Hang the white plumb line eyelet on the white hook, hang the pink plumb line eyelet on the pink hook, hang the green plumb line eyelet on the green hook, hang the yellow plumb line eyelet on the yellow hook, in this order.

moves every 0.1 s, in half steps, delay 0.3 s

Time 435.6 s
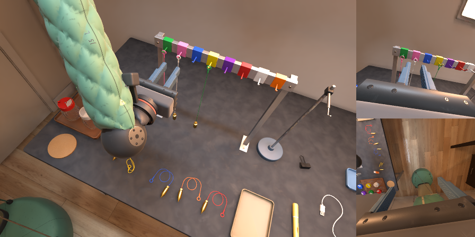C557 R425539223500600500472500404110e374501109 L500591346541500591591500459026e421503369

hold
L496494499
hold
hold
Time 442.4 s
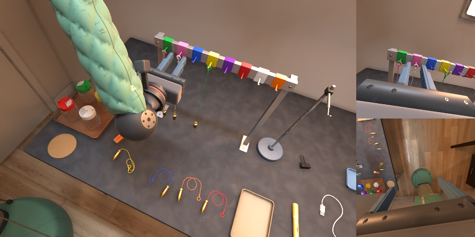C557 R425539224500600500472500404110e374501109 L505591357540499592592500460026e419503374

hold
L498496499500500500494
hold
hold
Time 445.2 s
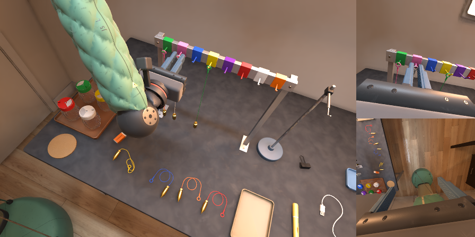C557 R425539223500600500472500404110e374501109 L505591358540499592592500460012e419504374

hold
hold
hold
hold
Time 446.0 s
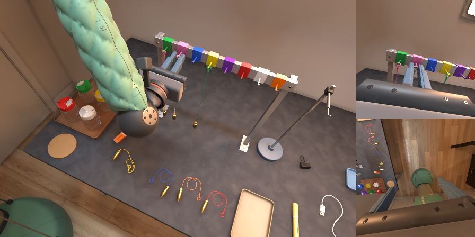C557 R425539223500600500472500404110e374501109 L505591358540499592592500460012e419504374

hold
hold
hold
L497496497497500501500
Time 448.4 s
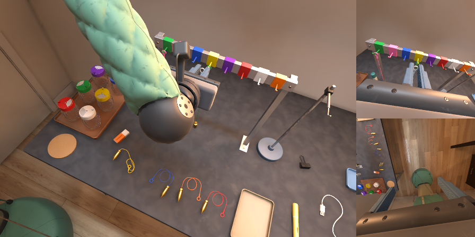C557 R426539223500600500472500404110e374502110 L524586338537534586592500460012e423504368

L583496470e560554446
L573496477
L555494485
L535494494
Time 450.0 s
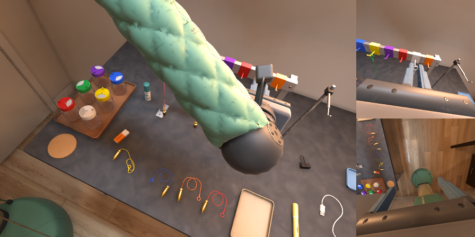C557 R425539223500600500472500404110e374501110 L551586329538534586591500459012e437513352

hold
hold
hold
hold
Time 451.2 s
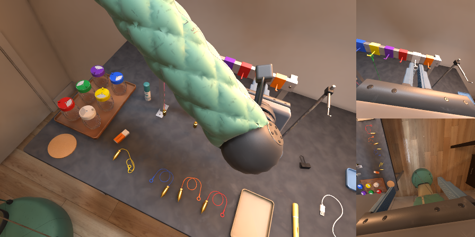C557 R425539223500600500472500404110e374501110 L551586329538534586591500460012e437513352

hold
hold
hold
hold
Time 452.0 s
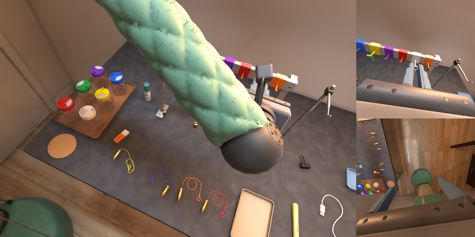C557 R425539223500600500472500404110e374501110 L551586329538534586591500460012e437513352

hold
hold
hold
hold
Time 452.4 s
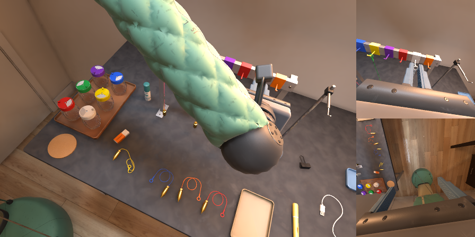C557 R425539223500600500472500404110e374501110 L551586329538534586591500460012e437513352

hold
hold
hold
hold
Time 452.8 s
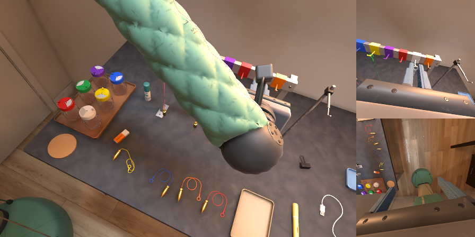C557 R425539223500600500472500404110e374501110 L551586329538534586591500460012e437513352

hold
hold
hold
hold
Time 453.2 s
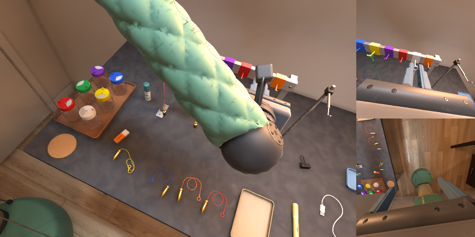C557 R425539223500600500472500404110e374501110 L551586329538534586591500460012e437513352

hold
hold
hold
hold
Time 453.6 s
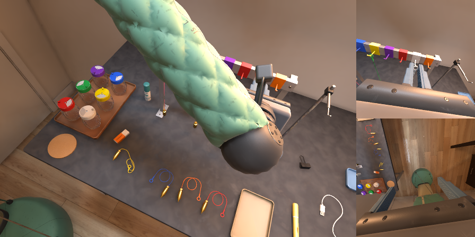C557 R425539223500600500472500404110e374501110 L551586329538534586591500460012e437513352

hold
hold
hold
hold
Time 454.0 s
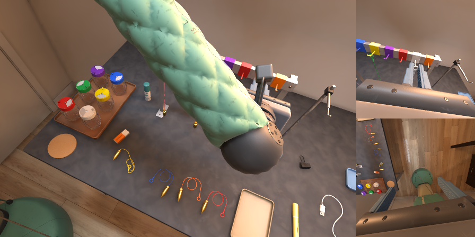C557 R425539223500600500472500404110e374501110 L551586329538534586591500460012e437513352

hold
hold
hold
hold
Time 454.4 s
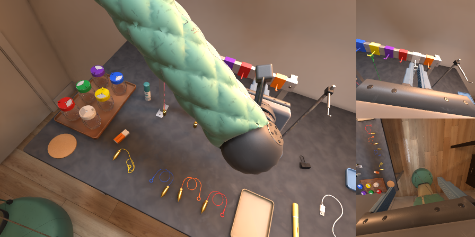C557 R425539223500600500472500404110e374501110 L551586329538534586591500460012e437513352

hold
hold
hold
hold
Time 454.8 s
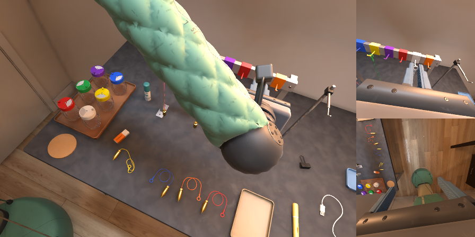C557 R425539223500600500472500404110e374501110 L551586329538534586591500460012e437513352

hold
hold
hold
hold
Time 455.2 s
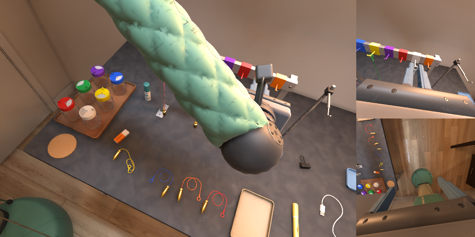C557 R425539223500600500472500404110e374501110 L551586329538534586591500460012e437513352

hold
hold
hold
hold
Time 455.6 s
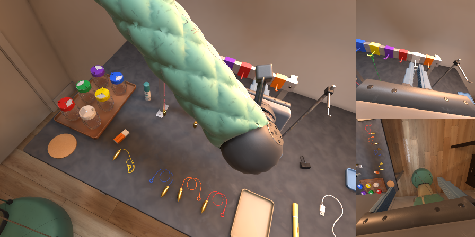C557 R425539223500600500472500404110e374501110 L551586329538534586591500460012e437513352

hold
hold
hold
hold
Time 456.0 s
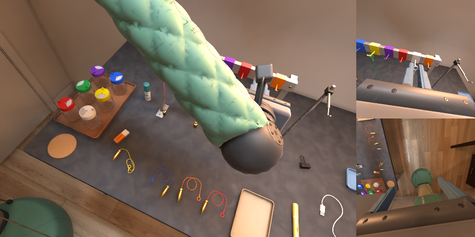C557 R425539223500600500472500404110e374501110 L551586329538534586591500460012e437513352

hold
hold
hold
L500498506
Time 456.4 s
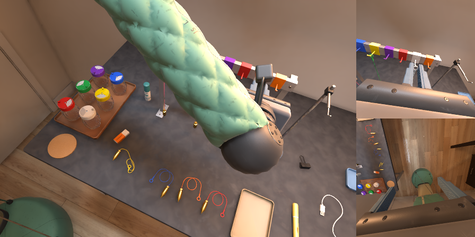C557 R425539223500600500472500404110e374501110 L551586329538534586591500460012e437513352

L503500514
L504502517
L503504514
L504506512503500499500
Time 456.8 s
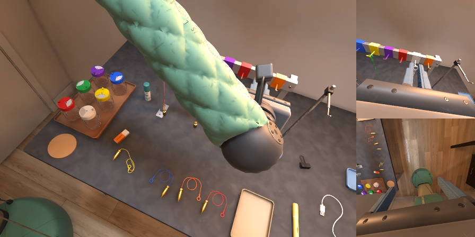C557 R425539223500600500472500404110e374501110 L552587330538534586591500460012e437513353

L502508512505500498500
L503508510510500495500
L501506509518500492500
L502504507523500490500e528534472
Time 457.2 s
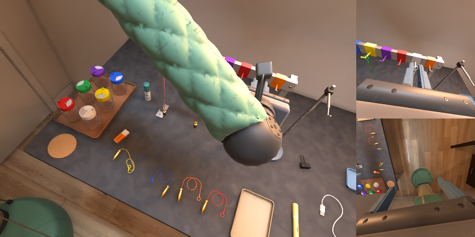C557 R425539223500600500472500404110e374501110 L553589333538533586591500460012e438515353

L500502506526500489500e529544481
L499500508526500489500
L498498506523500490500
L497494501514500492500
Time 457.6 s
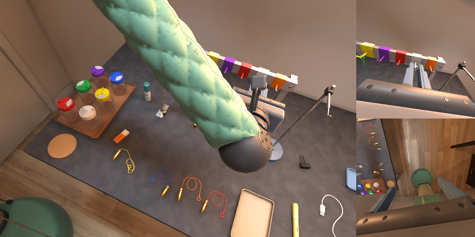C557 R425539223500600500472500404110e374501110 L554591335540517590592500460012e441519351

hold
hold
hold
hold
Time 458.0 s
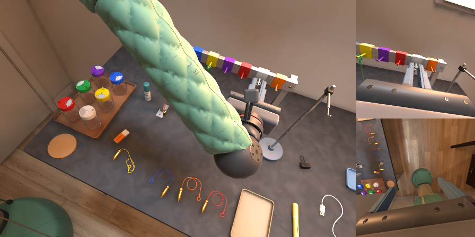C557 R425539223500600500472500404110e374501110 L555591336540505591591500460012e442520348

hold
hold
hold
hold
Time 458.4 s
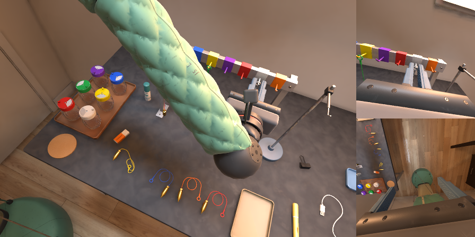C557 R425539224500600500472500404110e374501110 L555591336540505591591500460012e442520348

hold
hold
hold
hold
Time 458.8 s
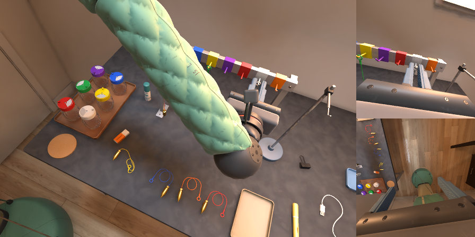C557 R425539223500600500472500404110e374501110 L555591336540505591591500460012e442520348

hold
hold
hold
hold
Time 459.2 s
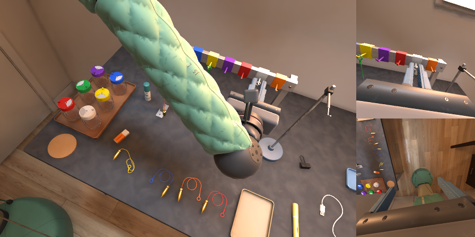C557 R425539223500600500472500404110e374501110 L555591336540505591591500460012e442520348

hold
hold
hold
hold
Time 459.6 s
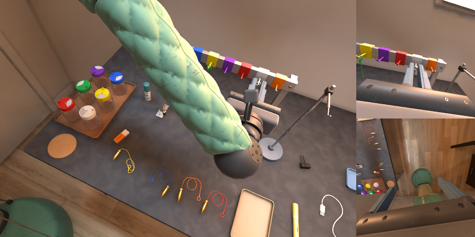C557 R425539223500600500472500404110e374501110 L555591336540505591591500460012e442520348

hold
hold
hold
hold
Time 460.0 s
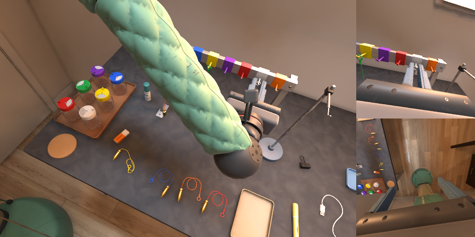C557 R425539223500600500472500404110e374501110 L555591336540505591591500460012e442520348

hold
hold
hold
hold
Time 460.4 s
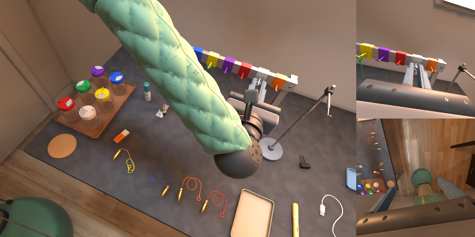C557 R425539223500600500472500404110e374501110 L555591336540505591591500460012e442520348

hold
hold
hold
hold
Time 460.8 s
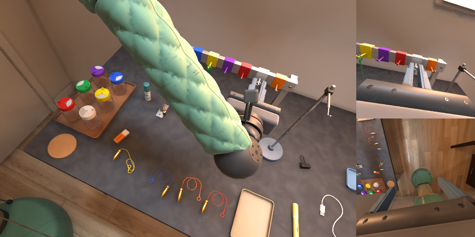C557 R425539223500600500472500404110e374501110 L555591336540505591591500460012e442520348

hold
hold
hold
hold
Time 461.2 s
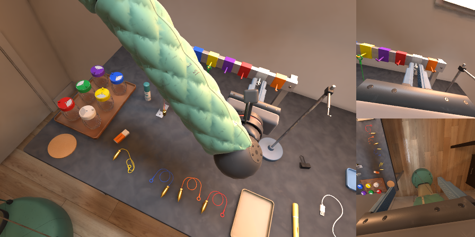C557 R425539223500600500472500404110e374501110 L555591336540505591591500460012e442520348

hold
hold
hold
hold
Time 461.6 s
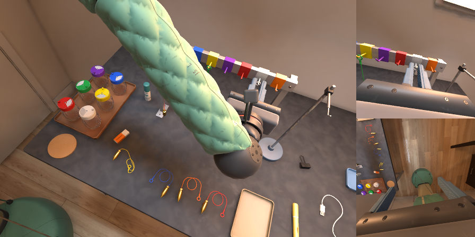C557 R425539223500600500472500404110e374501110 L555591336540505591591500460012e442520348

hold
hold
hold
hold
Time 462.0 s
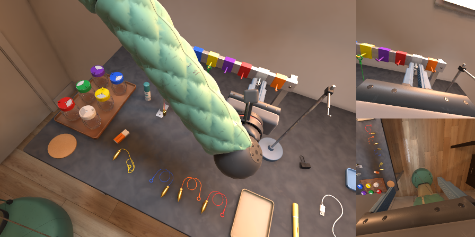C557 R425539223500600500472500404110e374501110 L555591336540505591591500460012e442520348

hold
hold
hold
hold
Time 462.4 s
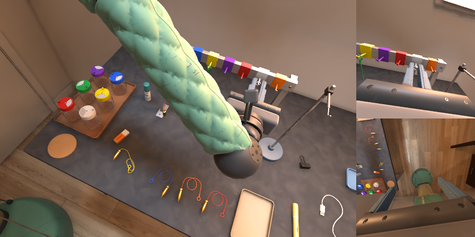C557 R425539223500600500472500404110e374501110 L555591336540505591591500460012e442520348

L496496499500500500514
hold
hold
hold
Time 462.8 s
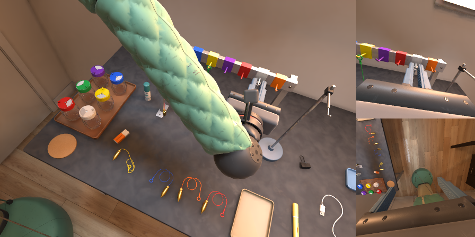C557 R425539223500600500472500404110e374501110 L555591336540505591591500460012e442520348

L494494493
L491494486
L482496476
L471496465
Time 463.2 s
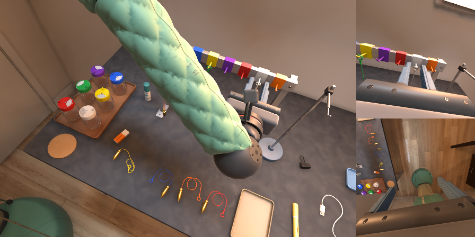C557 R425539223500600500472500404110e374501110 L554591336540505591591500460026e442520348

L457494472
L440494494
L424494519
L411496536503498499500
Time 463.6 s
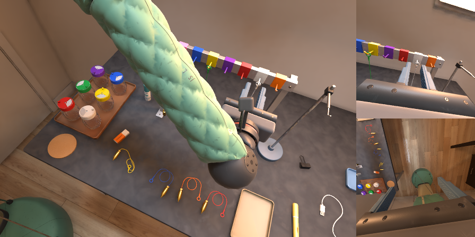C557 R425539223500600500472500404110e374501110 L549591330541505591591500459026e442518347

L402496543
L396496545504498500500
L394496545
L394496545503498497500
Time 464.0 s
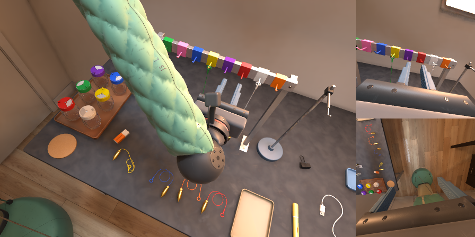C557 R425538224500600500472500404110e374501110 L532591336540504591591500460026e435514359

L402496541503498497500e468496548
L404496542e467490541
L412496538503498499500e471480525
L425496533e477476508
